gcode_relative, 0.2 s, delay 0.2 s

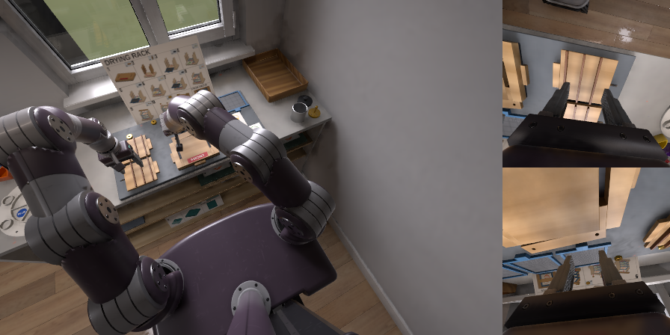R 653 29 79, 59 1 -81, -2 100 0, 46. L 533 242 97, 2 0 -100, -1 100 0, 60. Base. Camera 2 -26 781, 42 -20 -89, -43 -90 0

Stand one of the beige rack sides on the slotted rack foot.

T1 G91 G1 X15.6 Y-3.7 Z-17.5 A0.0 B0.6 C-0.2 S46.0
T2 G91 G1 X1.9 Y2.1 Z-20.2 A-0.3 B0.6 C0.0 S59.8
